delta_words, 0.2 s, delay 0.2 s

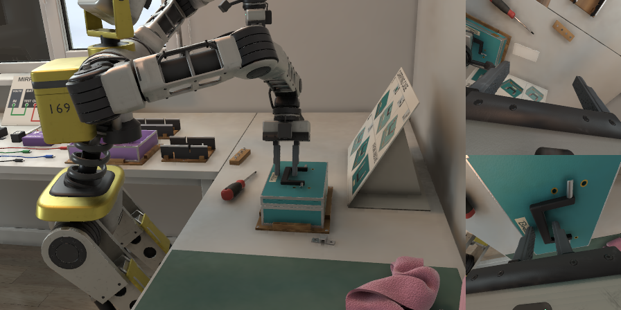R 101 455 1109, -8 93 -37, 97 -1 -22, 31. L 53 208 1387, -1 100 0, -3 0 100, 110. Base. Camera 552, -2 34 94, 100 6 0

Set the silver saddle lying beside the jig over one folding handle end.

R right 3 up 28 near 10 tipaway 1 cw 1 B500500500
